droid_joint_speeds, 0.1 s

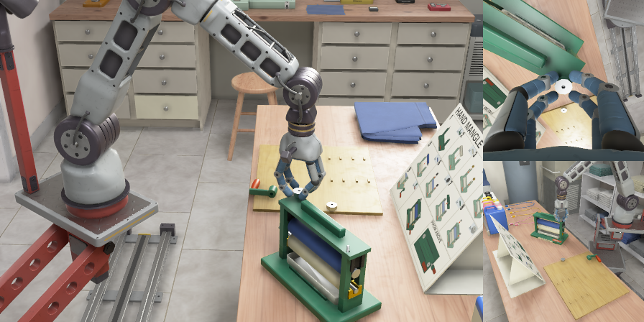R joints 67 24 104 0 52 -168, 496 -488 201, 0 0 -100, -19 98 0, 16, tips 19 -15 146, 18 17 146, -18 16 146, -18 -17 146. Torso joints 404. Base. Camera -551 -1165 947, 68 55 -47, 63 -78 -1

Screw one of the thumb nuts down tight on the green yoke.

[0.00, 0.02, 0.01, 0.00, -0.03, 0.00, 0.94, 0.000, 0.000, 0.000, 0.000, -0.011, 0.000, 0.000, 0.000, 0.000, 0.000, 0.020, 0.000, 0.000, 0.000, 0.000, 0.00]
